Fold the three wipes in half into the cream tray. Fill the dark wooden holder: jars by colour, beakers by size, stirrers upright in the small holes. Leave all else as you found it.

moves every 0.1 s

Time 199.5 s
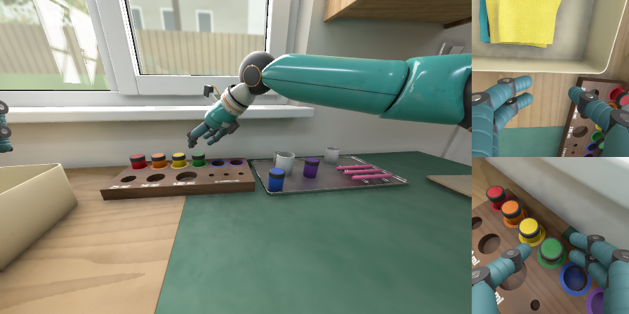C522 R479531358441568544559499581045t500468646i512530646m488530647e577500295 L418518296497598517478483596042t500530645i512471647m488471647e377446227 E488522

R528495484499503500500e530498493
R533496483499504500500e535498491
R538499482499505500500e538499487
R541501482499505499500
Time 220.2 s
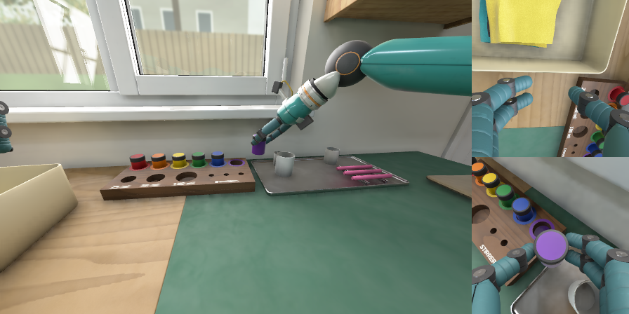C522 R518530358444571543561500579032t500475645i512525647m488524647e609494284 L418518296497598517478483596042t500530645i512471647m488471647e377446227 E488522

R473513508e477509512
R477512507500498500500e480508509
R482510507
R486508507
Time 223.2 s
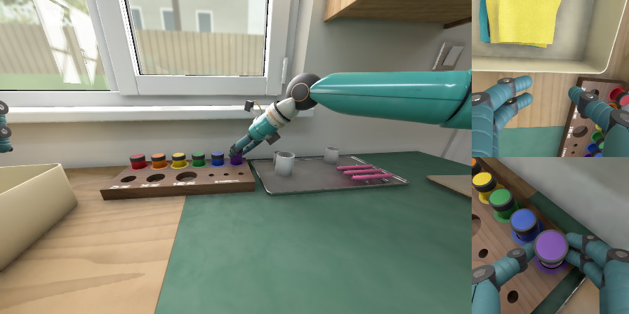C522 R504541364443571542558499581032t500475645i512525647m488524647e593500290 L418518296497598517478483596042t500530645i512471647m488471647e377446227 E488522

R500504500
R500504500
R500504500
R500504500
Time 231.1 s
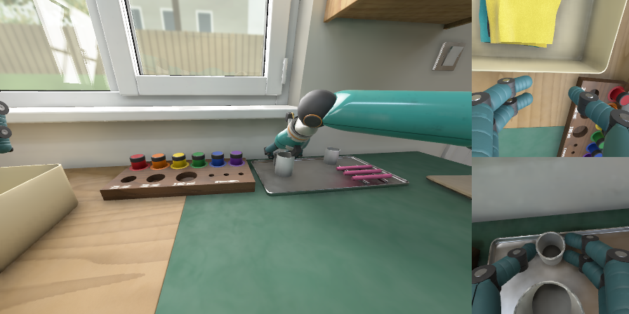C522 R538548373495571571600500507030t500476646i512524647m488522647e599506285 L418518296497598517478483596042t500530645i512471647m488471647e377446227 E488522

Rt500506500i500495500m500494500
Rt500500499i500495500m500499499
Rt500504498i500498499m500496498
Rt500508497i500496498m500494497
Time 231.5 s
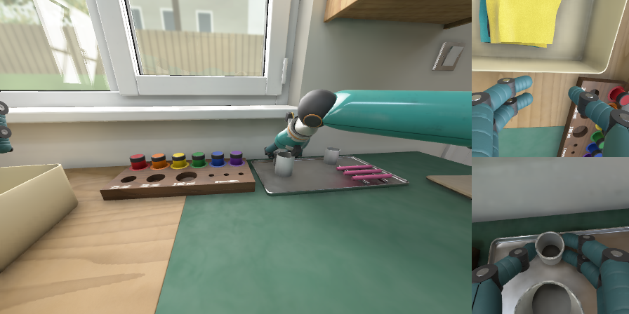C522 R538548373495571571600500507027t500477646i512521647m488521647e599506285 L418518296497598517478483596042t500530645i512471647m488471647e377446227 E488522

Ri500497499
Ri500497499m500495499
Rt500507498m500494499
Ri500496499
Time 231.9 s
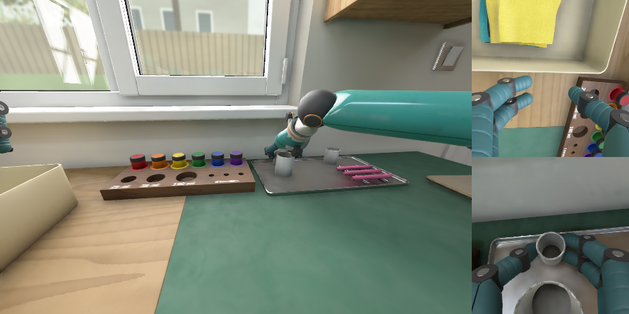C522 R538548373495571571600500507026t500479646i512522647m488521647e599506285 L418518296497598517478483596042t500530645i512471647m488471647e377446227 E488522

hold
hold
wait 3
R500498500
R500495500
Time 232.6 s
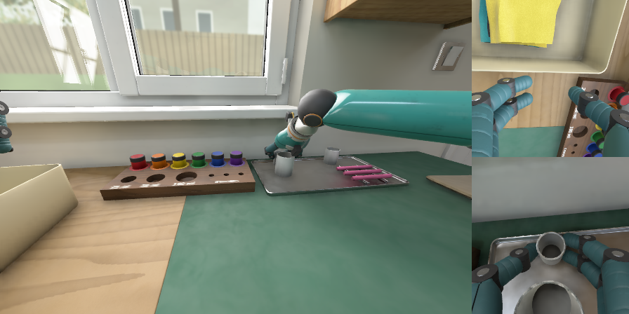C522 R538548373495571571600500507026t500479646i512522647m488521647e599506285 L418518296497598517478483596042t500530645i512471647m488471647e377446227 E488522

R500491500
R500488500
R500483500
R499479500
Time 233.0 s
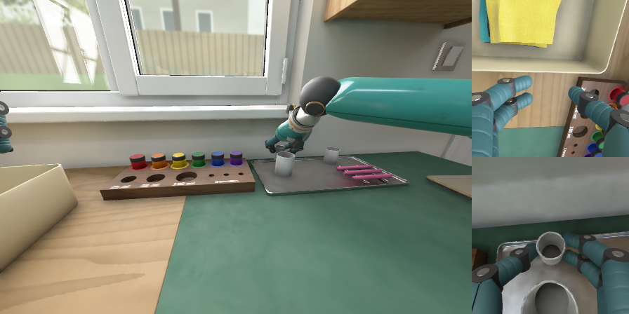C522 R538541373494571571600500507026t500479646i512522647m488521647e600504285 L418518296497598517478483596042t500530645i512471647m488471647e377446227 E488522

R499478500
R500479499
R497480496500498499500e504488503
R493483492500495500500
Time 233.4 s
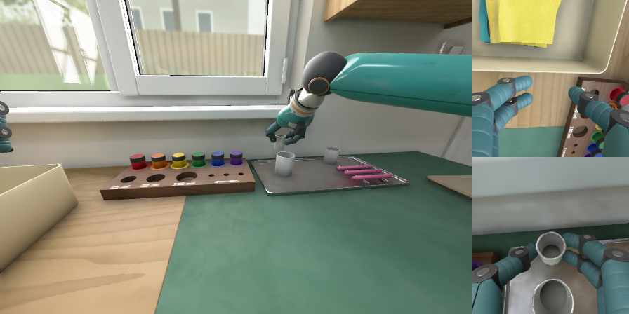C522 R537532372493571571600500510026t500479646i512522647m488521647e601499287 L418518296497598517478483596042t500530645i512471647m488471647e377446227 E488522

R488487486500492500500
R484490482500490500500
R480493477500487500500
R477496474499485500500
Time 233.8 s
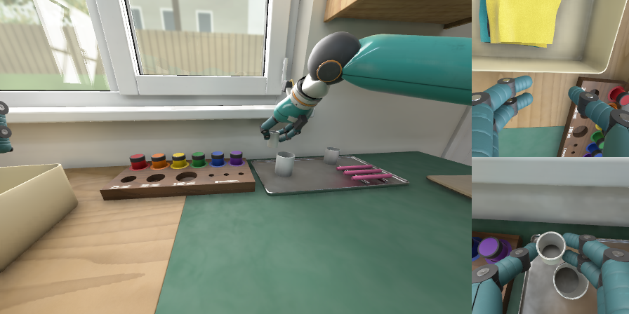C522 R529528363481571568596500527026t500479646i512522647m488521647e603498286 L418518296497598517478483596042t500530645i512471647m488471647e377446227 E488522

R476497473500485500500
R474497474500485500500e503497499
R472499476500487500500e498498503
R469499480500488500500e491501505
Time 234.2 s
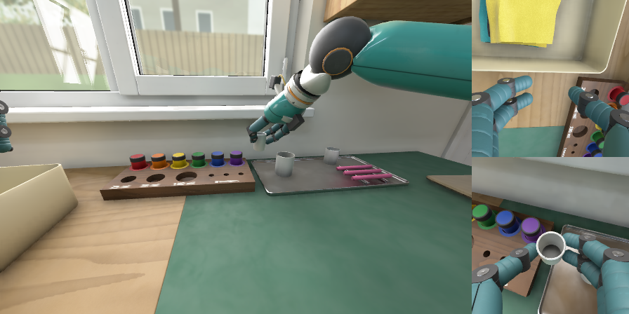C522 R517528352468571563589500546026t500479646i512522647m488521647e604497286 L418518296497598517478483596042t500530645i512471647m488471647e376446227 E488522

R465503484499490500500e483505508
R462500489500492501500e477505510
R460505490500494500500e473508511
R459504492500495500500e469507511
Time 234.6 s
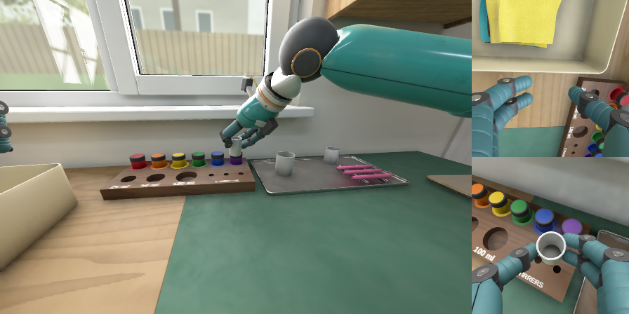C522 R500529347461571559583500556026t500479646i512522647m488521647e595500290 L418518296497598517478483596042t500530645i512471647m488471647e376446227 E488522

R459504493500495500500e468506510
R459504493500495500500e467505508
R459505493500495500500e466505507
R458504493500496501500e466503506
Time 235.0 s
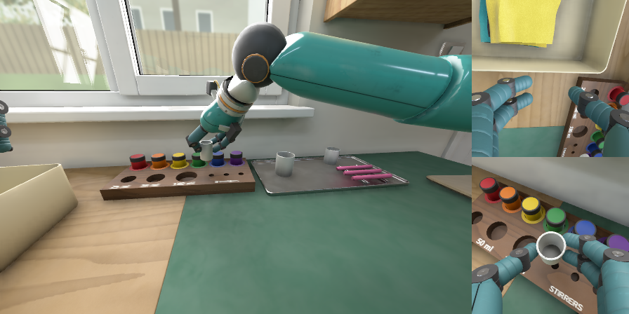C522 R482531344456571555579500562026t500479646i512522647m488521647e580502294 L418518296497598517478482596042t500530645i512471647m488471647e377446227 E488522

R458506493500496501500
R459504493500495500500
R459504493500495500500
R459504493500495500500e465499501
